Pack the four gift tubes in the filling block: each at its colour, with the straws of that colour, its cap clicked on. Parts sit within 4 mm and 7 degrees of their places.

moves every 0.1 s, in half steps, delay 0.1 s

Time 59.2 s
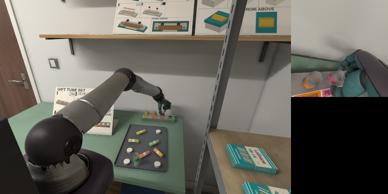C523 R532632497503600503563496578023t515520625i515574626m507543574r490540566l478539559e477541403

R484418457498500496500
R467418419494500491500
R448442380488500488500
R437470357487500487500
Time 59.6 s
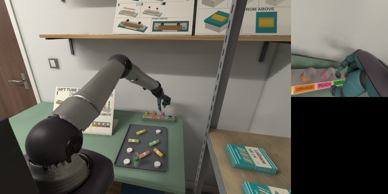C523 R527619484507600500563495578023t515520625i515574626m507543574r490540566l478539559e469522399

R433494343483500485500
R434502339483500485500
R434506339483500482500
R434506339481500481500
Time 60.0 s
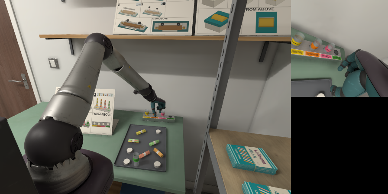C523 R517619460515599493562496578023t515520625i515574626m507543574r490540566l478539559e451507394

R432508338479500480500
R434506339479500480500
R434506339481502481500
R434506339481502481500
